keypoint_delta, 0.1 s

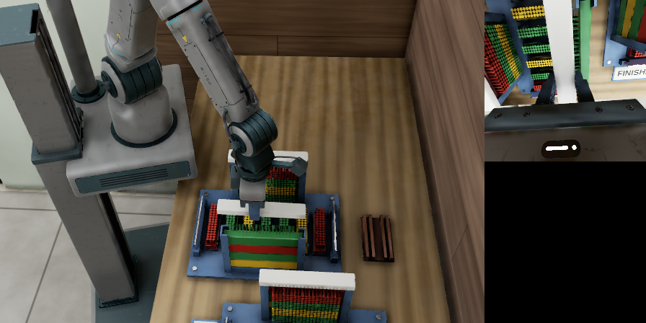R -13 933 692, -1 100 0, -8 0 -100, 28. Base. Camera 1928, -3 75 66, 100 4 0

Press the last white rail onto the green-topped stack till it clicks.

R501500495497501471501501527 B500500500
